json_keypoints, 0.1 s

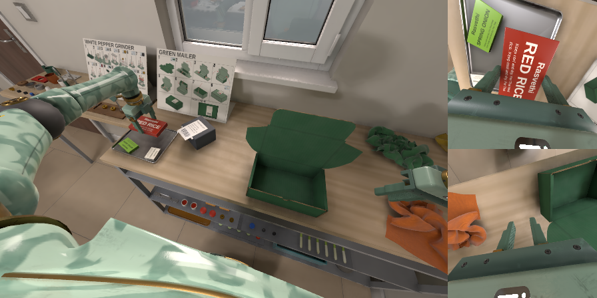R 411 -352 158, 17 25 -95, 1 97 26, 31. L 527 513 79, 1 0 -100, 100 -5 1, 85. Base. Head 17 52. Camera 123 23 563, 59 18 -78, 29 -96 0
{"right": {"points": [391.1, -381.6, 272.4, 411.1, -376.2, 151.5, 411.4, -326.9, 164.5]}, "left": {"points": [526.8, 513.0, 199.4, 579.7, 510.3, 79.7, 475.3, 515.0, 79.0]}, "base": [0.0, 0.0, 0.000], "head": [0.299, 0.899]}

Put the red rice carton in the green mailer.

{"right": {"points": [390.9, -382.0, 272.4, 410.9, -376.6, 151.5, 411.3, -327.3, 164.5]}, "left": {"points": [520.7, 480.7, 241.9, 569.4, 478.1, 122.1, 473.1, 482.5, 121.7]}, "head": [0.296, 0.899]}
